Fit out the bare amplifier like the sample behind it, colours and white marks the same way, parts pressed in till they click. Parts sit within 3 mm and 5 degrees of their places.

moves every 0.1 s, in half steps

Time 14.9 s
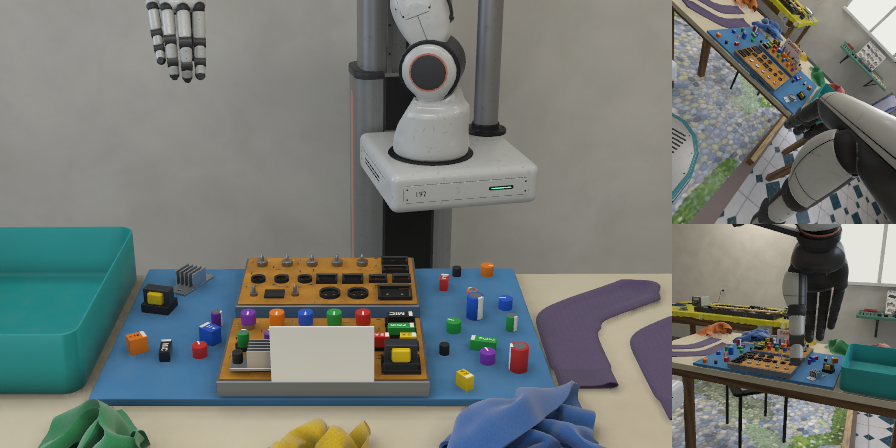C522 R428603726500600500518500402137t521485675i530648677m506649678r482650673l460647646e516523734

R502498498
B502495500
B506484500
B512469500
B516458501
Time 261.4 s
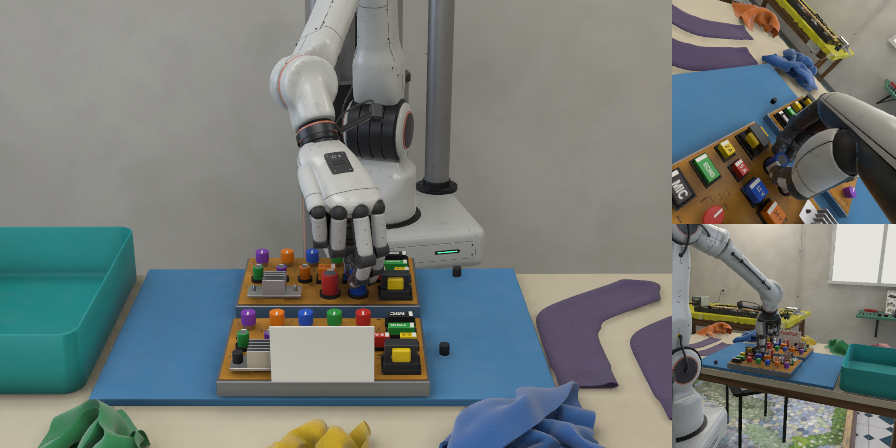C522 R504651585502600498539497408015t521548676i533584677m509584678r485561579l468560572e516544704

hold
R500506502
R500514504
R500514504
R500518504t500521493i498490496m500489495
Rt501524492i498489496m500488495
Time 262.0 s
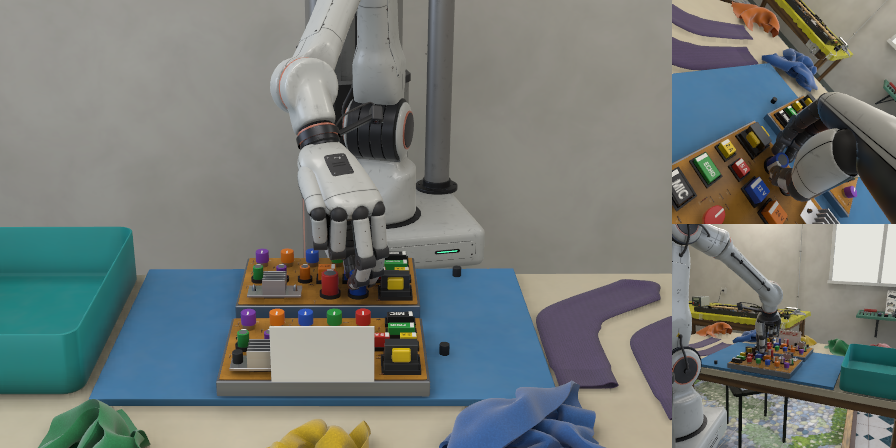C522 R504652585502600497538496408015t521548676i533584677m509584677r485561579l468560572e515544704

Rt501526491i498487496m500487494
hold
hold
R500506502t500516495i498492497m499492496
R500498502t500503499i500499499m500498499
R500496502t500499500i500501500m500501500
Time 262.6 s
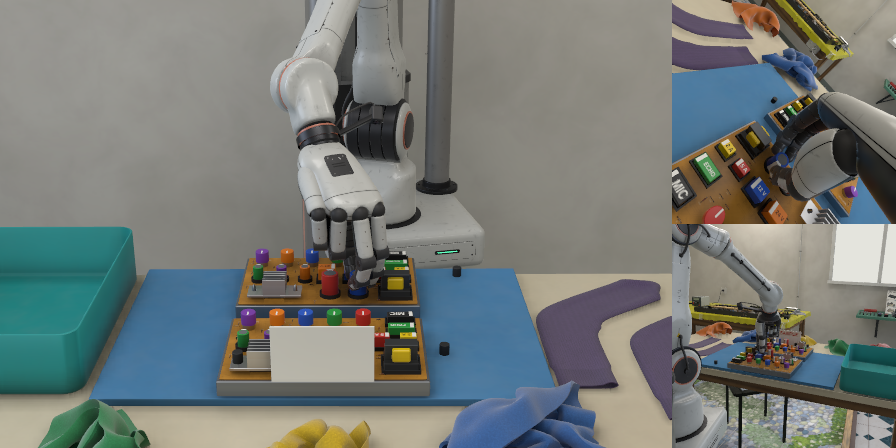C522 R504652585502600498538497408016t521548676i534585677m509585677r485561579l468560572e516544704

R500492502t500498500i500501500m500501500
R500476502i499501500m500501500
R500458502
R498458502
R500466500t500499500i500501500m500502500r500498505l501498504
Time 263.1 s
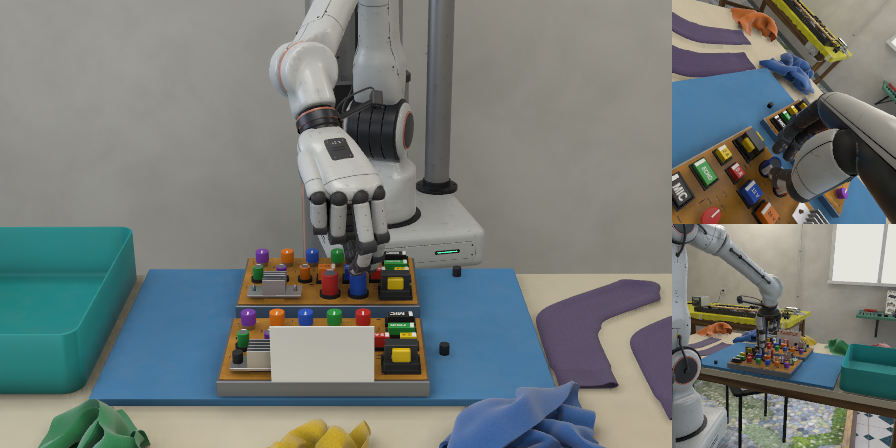C522 R504645586502600497538497408019t521546676i533587677m509587678r485561579l468560572e516544707

R500482500l500499505
Rt500498500i501502500r500497510l501498505
Rt500498501m500501500r500499506l501498507
Rr500500505l501499505
Ri500501501r500499502l501499502
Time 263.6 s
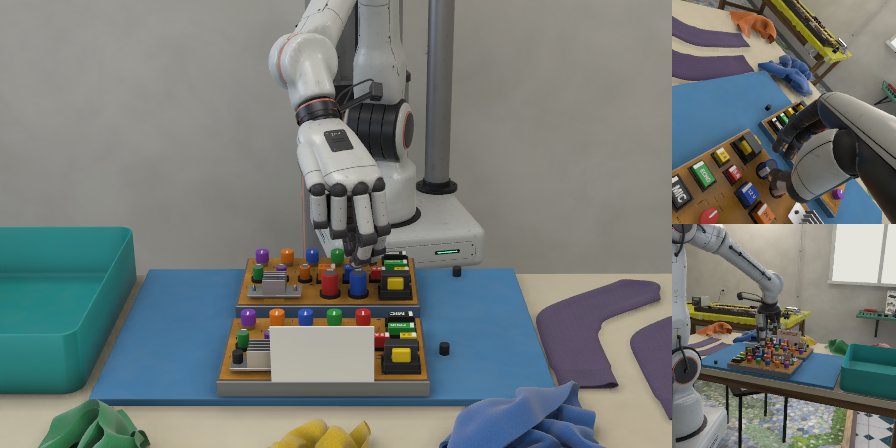C522 R504643585502600498539497408024t521544676i534589677m509589678r486559589l469557581e517544707

Rt500494502i499509503m499496497l501499501
Rt500476504i497528505m498480480r500499501
Rt500456502i494543502m499474455r500499502l501499501
Rt501450497i490547496m501480441r500500503l501500502
Rt500463495i492532494m502491455r500500503l500500503
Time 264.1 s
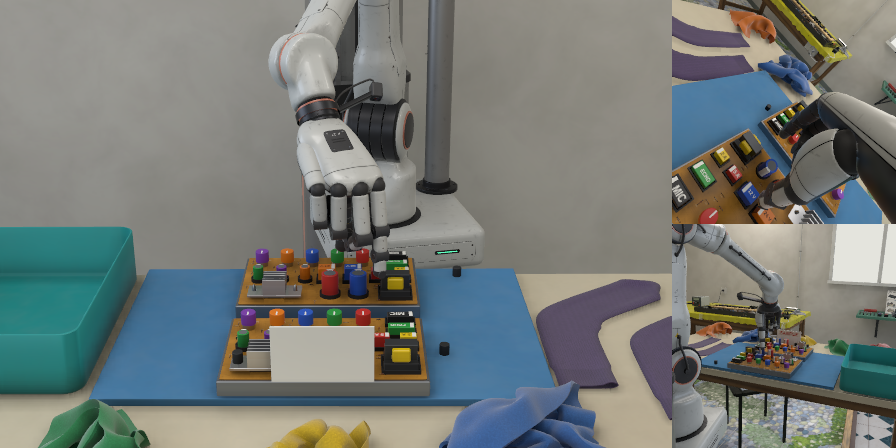C522 R504643585502600498539497408074t521503680i528633681m508562632r486557592l470555582e517544707

Ri493515495m501499478
Ri497505498m500499492l500500501
Rm500501494
hold
R508498506500496500500t501509501i500488502
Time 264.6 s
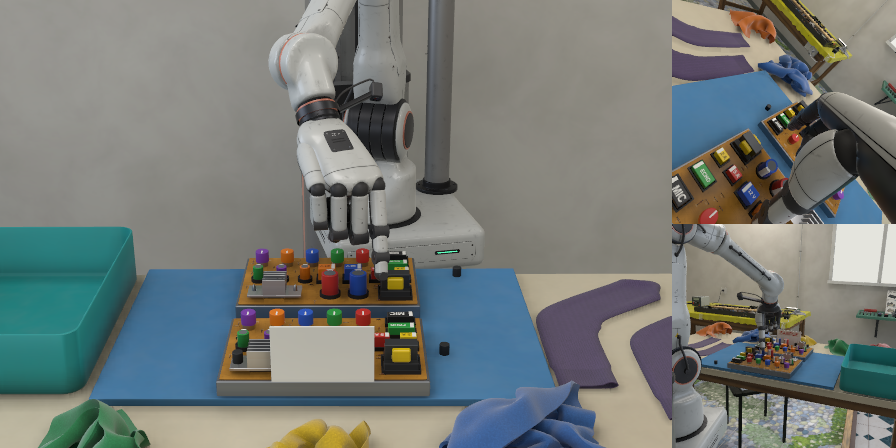C522 R504643585502600498539497408100t521484675i521649676m509561606r486557594l469556584e517544707

R527498519500488500500t501515502
R549498534500478500500t500516501i500489501
R572500550502470502500t500512500i500491500
R586498557502464502500t500511500i500488500
R588498561502462500500t500512500i500488500
